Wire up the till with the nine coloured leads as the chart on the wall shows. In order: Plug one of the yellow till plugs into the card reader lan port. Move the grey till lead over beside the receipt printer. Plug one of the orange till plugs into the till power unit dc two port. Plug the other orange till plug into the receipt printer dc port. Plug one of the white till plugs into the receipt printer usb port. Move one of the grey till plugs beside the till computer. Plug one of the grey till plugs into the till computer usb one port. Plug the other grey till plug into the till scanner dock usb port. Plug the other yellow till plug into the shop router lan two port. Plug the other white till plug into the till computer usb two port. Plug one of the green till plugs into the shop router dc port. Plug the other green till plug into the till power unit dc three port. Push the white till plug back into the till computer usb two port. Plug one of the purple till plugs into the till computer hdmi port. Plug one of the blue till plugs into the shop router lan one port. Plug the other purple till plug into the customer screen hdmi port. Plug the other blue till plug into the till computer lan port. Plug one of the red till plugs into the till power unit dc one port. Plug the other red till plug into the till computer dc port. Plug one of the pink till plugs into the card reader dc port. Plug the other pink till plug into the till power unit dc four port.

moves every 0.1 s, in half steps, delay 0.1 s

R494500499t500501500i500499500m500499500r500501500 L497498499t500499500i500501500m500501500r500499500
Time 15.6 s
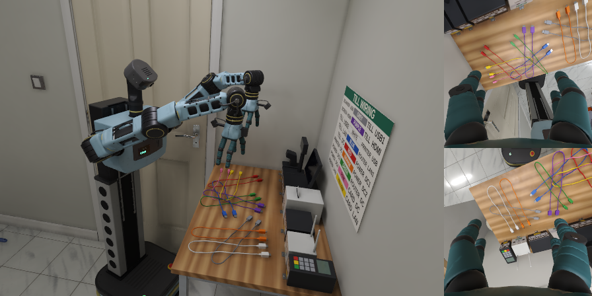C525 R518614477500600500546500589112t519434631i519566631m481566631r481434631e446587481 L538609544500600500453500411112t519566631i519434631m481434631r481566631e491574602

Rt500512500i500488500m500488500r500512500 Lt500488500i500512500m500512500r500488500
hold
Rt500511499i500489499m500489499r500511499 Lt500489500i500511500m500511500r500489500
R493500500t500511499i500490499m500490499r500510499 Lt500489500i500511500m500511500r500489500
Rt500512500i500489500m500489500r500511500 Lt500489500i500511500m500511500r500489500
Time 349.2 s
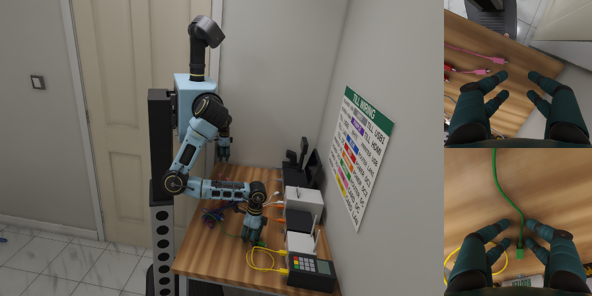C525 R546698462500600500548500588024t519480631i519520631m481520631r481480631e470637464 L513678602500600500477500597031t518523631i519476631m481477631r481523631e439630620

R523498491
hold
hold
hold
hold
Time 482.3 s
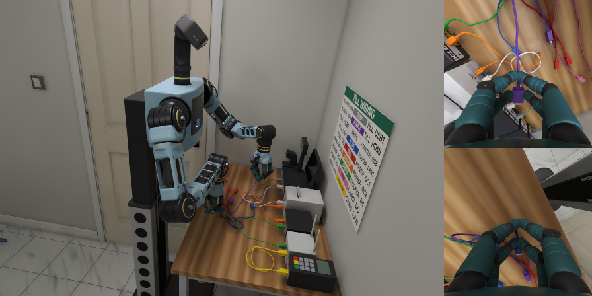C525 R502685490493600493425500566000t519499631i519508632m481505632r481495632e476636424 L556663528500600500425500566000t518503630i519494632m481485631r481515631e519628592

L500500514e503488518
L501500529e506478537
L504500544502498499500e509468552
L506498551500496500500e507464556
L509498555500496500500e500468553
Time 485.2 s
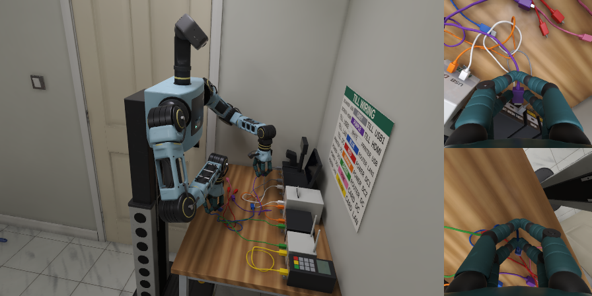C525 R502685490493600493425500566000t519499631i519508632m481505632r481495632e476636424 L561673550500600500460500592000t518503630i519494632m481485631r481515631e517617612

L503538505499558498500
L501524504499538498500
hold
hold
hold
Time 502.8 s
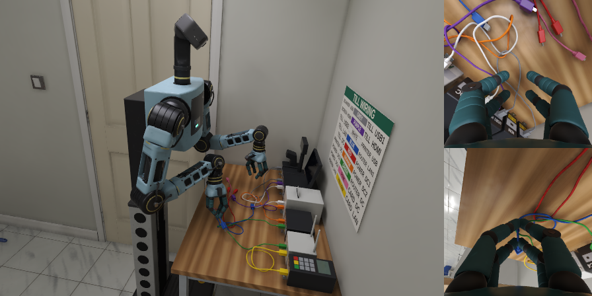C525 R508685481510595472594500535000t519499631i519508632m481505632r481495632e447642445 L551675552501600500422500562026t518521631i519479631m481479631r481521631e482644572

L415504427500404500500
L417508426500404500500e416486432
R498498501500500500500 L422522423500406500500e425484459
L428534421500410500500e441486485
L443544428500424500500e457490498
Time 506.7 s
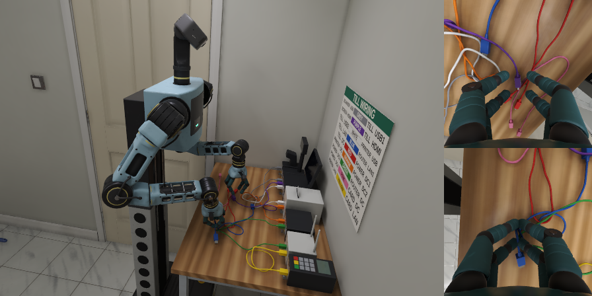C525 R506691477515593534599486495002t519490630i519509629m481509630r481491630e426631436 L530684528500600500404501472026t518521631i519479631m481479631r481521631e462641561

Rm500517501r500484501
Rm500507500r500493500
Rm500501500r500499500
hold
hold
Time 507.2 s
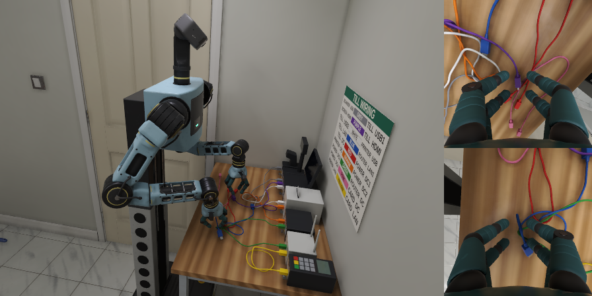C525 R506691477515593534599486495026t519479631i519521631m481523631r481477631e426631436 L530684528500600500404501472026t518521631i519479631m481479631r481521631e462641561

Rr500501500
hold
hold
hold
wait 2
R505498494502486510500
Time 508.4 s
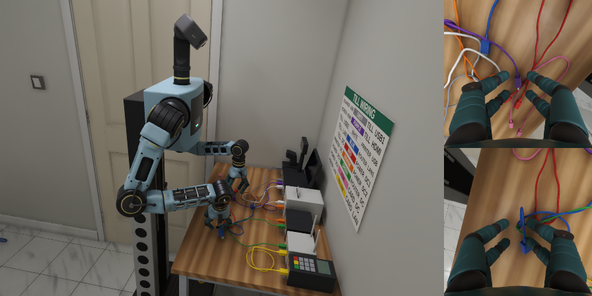C525 R510691473487592536597506522027t519478631i519521631m481522631r481478631e442637431 L530684528500600500404501472026t518521631i519479631m481479631r481521631e462641561

R515518487497464534500
R510528493496472532500
R504524499496484522500
R501514502
hold
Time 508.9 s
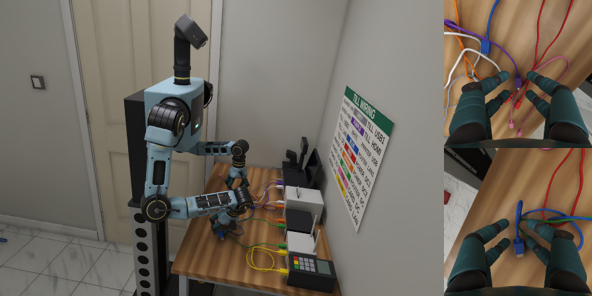C525 R511695472466589530590522536027t519478631i519521631m481522631r481478631e458640431 L530684528500600500404500472026t518521631i519479631m481479631r481521631e462641561

hold
R498500501500500500500
hold
Rm500500501
hold
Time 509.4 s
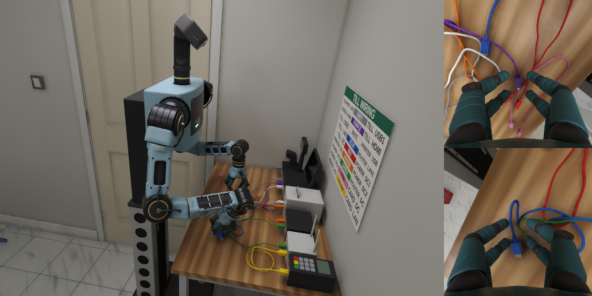C525 R511695472465589530590523537027t519478631i519521631m481522631r481478631e458640432 L530684528500600500404500472026t518521631i519479631m481479631r481521631e462641561

R495498496504498492500t500505500i500495500m500496500r500504500
R490496490514496478500m500495500
R488494486518496473500t500505500i500495500m500494500r500504500
Rt500505500i500495500m500495500r500504500
R495496496506498488500t500505500i500495500m500495500r500504500
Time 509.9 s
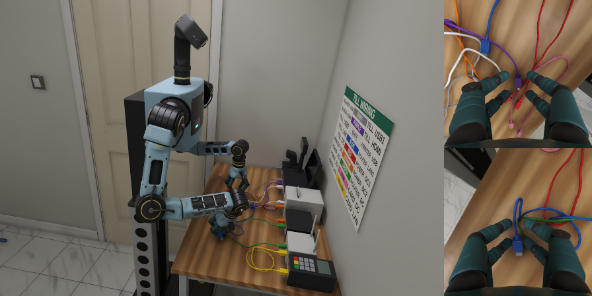C525 R510694470475590536591509540015t519485631i519516631m481516631r481483631e451638428 L530684528500600500404500472026t518521631i519479631m481479631r481521631e462641561

Rt500505500i500495500m500495500r500504500
Rt500506500i500495500m500499500r500499500
Rt500506500i500495500r500499500 L499500503
R500492500494498495500t500506500i500495500m500500499
R503476501480494485500t500506500i500495500
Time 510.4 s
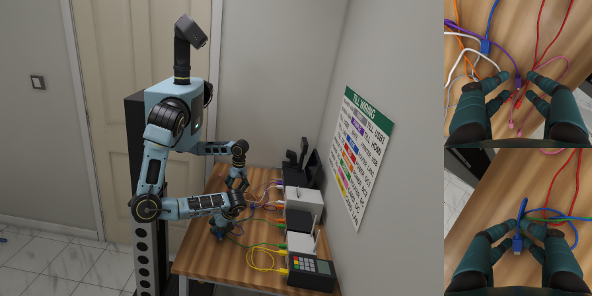C525 R510694470478591535591506541001t519492632i519510632m481515631r481483631e450638428 L530684528500600500404500472026t518521631i519479631m481479631r481521631e462641561

R507462503467484474500t500507500i500494500
R511456509458474468500t500505499i500493499
R515458511457466466500t500510495i500487494m500489496r500511496
R517464510460464467500t500521487i500470482m500472486r500528487
R514472510469470473500t500531479i500459468m500461474r500540475
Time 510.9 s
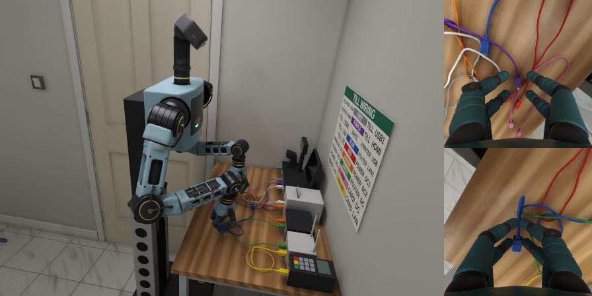C525 R513687470493599508584501555000t519494633i519508632m481513631r481485631e453637425 L530684528500600500404500472026t518521631i519479631m481479631r481521631e462641561

R509484506481480484500t500532477i500457464m500459470r500541471
Ri500458465
hold
hold
hold
R519494496500482500500
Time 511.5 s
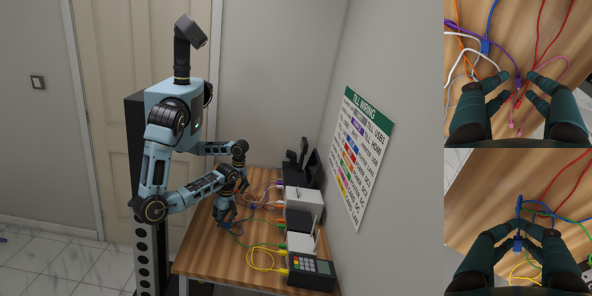C525 R515685471500600500578500562000t519496631i519506631m481512631r481486630e454637424 L530684528500600500404500472026t518521631i519479631m481479631r481521631e462641561

R542490490500464500500
R563486486500448500500
R575486482500444500500
R580488481500446500500
R581490480500450500500
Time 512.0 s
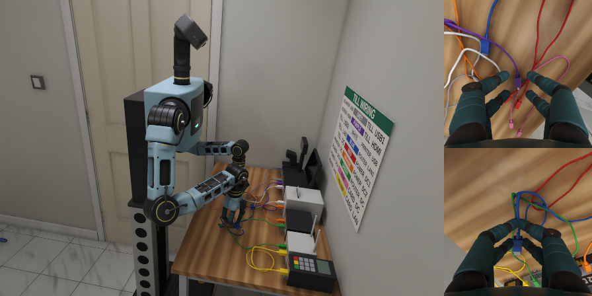C525 R528683467500600500552500585000t519496631i519506631m481512631r481486630e466636422 L530684528500600500404501472026t518521631i519479631m481479631r481521631e462641561

R581494480500454500500
R582496477500458500500
R581498476501462497500
R579500477501464497500
R573500479501468497500i500460467
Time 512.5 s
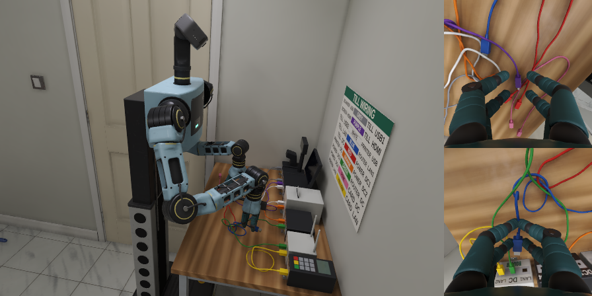C525 R544683463499600500528500596000t519496631i519506631m481512631r481486630e480633421 L530684528500600500404501472026t518521631i519479631m481479631r481521631e462641561

R564500480499474498500
R542500488500482500500
hold
hold
hold
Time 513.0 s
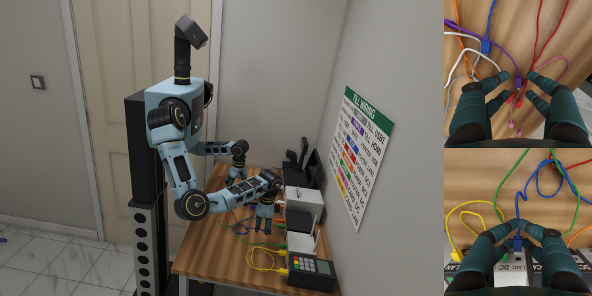C525 R553683460499600500515500599000t519496631i519506631m481512631r481486630e487631422 L530684528500600500404500472026t518521631i519479631m481479631r481521631e461641561

hold
R498498501499500498500
hold
hold
R513514498
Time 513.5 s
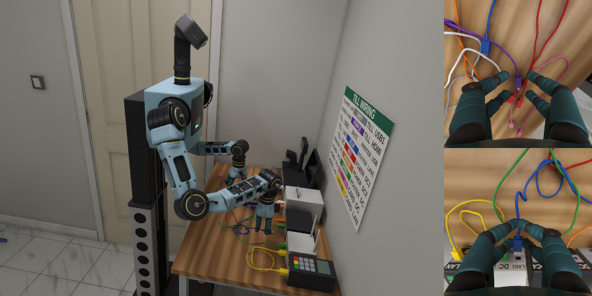C525 R553683460500600500515500599000t519496631i519506631m481512631r481486630e487631422 L530684528500600500404500472026t518521631i519479631m481479631r481521631e461641561

R528528495
R540538492
R541538493
R530526494
R515514497
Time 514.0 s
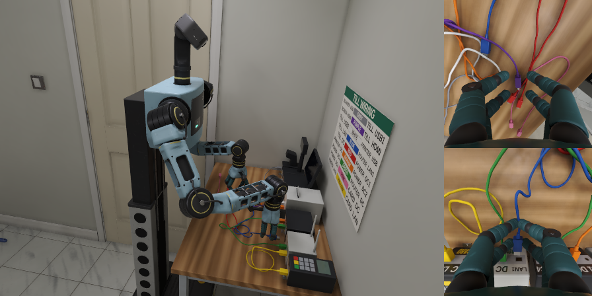C525 R560689458499600500515500599000t519496631i519506631m481512631r481486630e491631425 L530684528500600500404500472026t518521631i519479631m481479631r481521631e461641561

hold
hold
hold
hold
R507500500499494498500
R514500500499488496500
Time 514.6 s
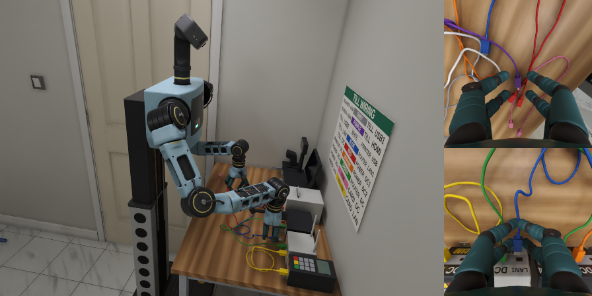C525 R561690458500600499515501599000t519496631i519505631m481513631r481486630e492631426 L530684528500600500404500472026t518521631i519479631m481479631r481521631e461641561

R516500501499488496500
R513500501
hold
hold
hold
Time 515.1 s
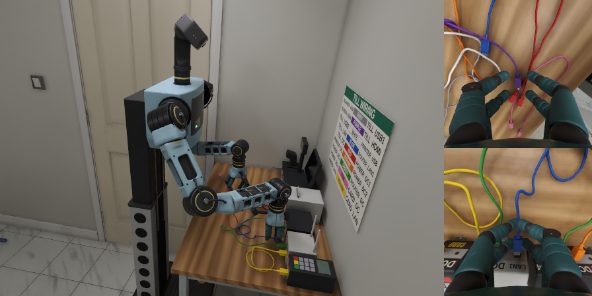C525 R563690458502600499509501600000t519496631i519505631m481513631r481486630e493630426 L530684528500600500404500472026t518521631i519479631m481479631r481521631e461641561

hold
R499498503
R502498503
R504498502
R506498501
R506500501
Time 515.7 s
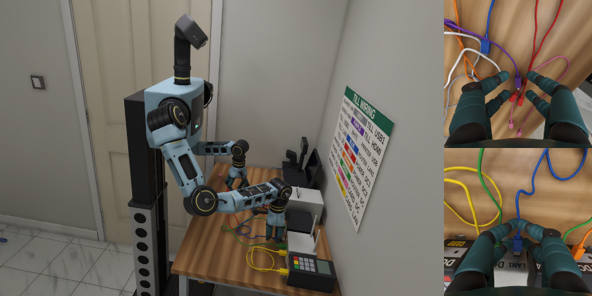C525 R564690458502600499509501600000t519496631i519505631m481513631r481486630e494630426 L530684528500600500404500472026t518521631i519479631m481479631r481521631e461641561

R506500501
R506500501
R506498501t499530479
R504498499
hold
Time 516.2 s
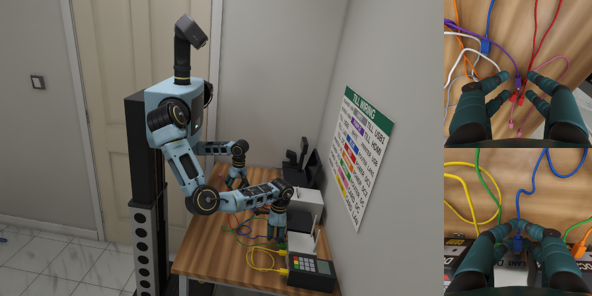C525 R565690458502600499509500600000t519496631i519505631m481513631r481486630e495629427 L530684528500600500404501472026t518521631i519479631m481479631r481521631e461641561

hold
R506498498
R510498498
R513498498
R516498499
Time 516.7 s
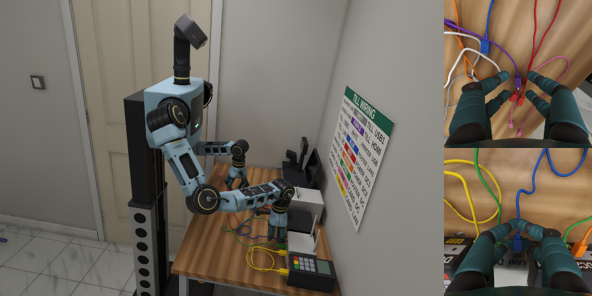C525 R566690458501600499509500600000t519496631i519505631m481513631r481486630e496629428 L530684528500600500404501472026t518521631i519479631m481479631r481521631e462641561

R516498499
R518498497
R520498498
R522498497
R522498497
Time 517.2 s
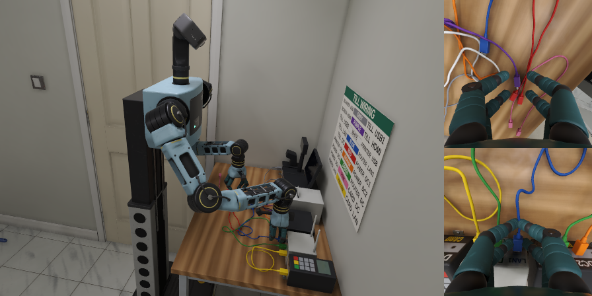C525 R568690457501600499509501600000t519496631i519505631m481513631r481486630e497629429 L529683528501600500404501472026t518521631i519479631m481479631r481521631e462641561

hold
hold
hold
hold
L508510497501488502500t500494500i500505500m500505500r500495500e508502502
L512520492501474502500e513504505
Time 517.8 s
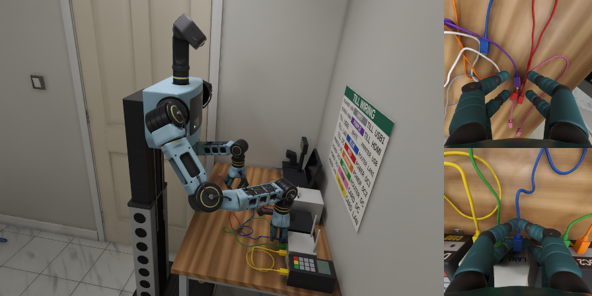C525 R568691457501600499509501600000t519496631i519505631m481513631r481486630e498628429 L529683528501600500404501472026t518521631i519479631m481479631r481521631e462641561

L515530487500464500500m500505500r500495500e518506505
L515536487500458500500t500497499i500503499m500503499r500497499e517506503
L517542486500456500500t500492497i500511496m500512496r500489496e512504496
L515548487498460501500t500497499i500503499m500504499r500497499e513502498
L513554491498470501500t500495498i500508497m500508497r500492497e513504508
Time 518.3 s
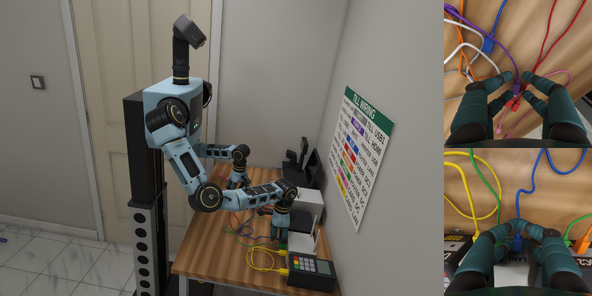C525 R568691457501600499509501600000t519496631i519505631m481513631r481486630e498628429 L532690526500600501415501448007t518511630i519488629m481489629r481512629e465642561

L509554496t500504502i500497502m500496502r500504502e510504515
L504540499499492498500m500495502
L503522501
hold
hold
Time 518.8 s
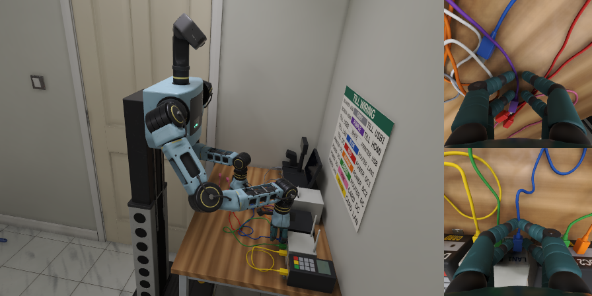C525 R568691457501600499509501600000t519496631i519505631m481513631r481486630e498628429 L532698525500600501421501439011t518514631i519487631m481486631r481514631e467642563

hold
hold
hold
L506502501
L507502500
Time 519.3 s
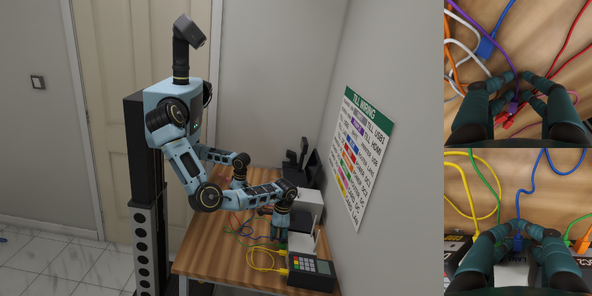C525 R568691457501600499509501600000t519496631i519505631m481513631r481486630e498628429 L532698525500600500421501439012t518514631i519486631m481486631r481514631e467642563

hold
L506502501
hold
hold
Lt500494499i500504500m500505500r500496500
hold
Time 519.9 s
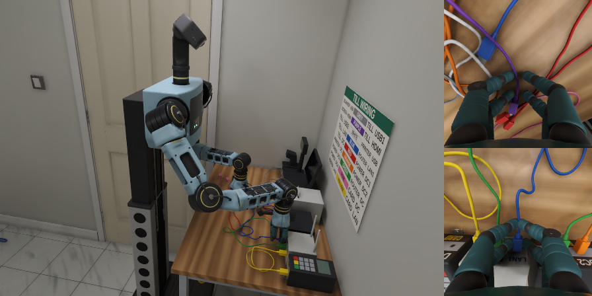C525 R568691457501600499509501600000t519496631i519505631m481513631r481486630e498628429 L533698525500600500421501439010t518513631i519487631m481486631r481514631e467642563

Lt500495500i500504500r500495500
Lt500496500i500504500m500505500r500495500
Lt500496500i500505500m500505500r500495500
Lt500495500i500505500m500500499r500495500
Lt500494500i500506500r500500499
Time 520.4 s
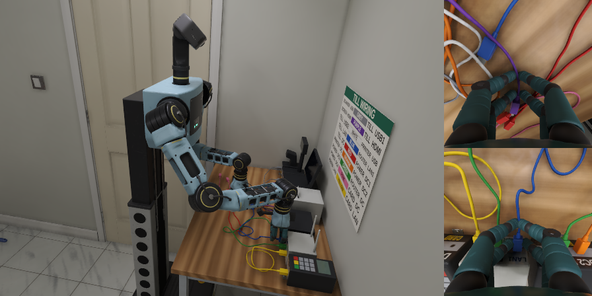C525 R568691457501600499509501600000t519496631i519505631m481513631r481486630e498628429 L533698525500600500421501439001t518508632i519490632m481490632r481509632e467642563

Lt500493499i500507499m500500499r500500499
Lt500493497i500510496m500509497r500492497
Lt501483490i500525486m500524489r500476488
Lt501474483i500537473m500535477r500464476
Lt501476485i500535477m500533480r500467479
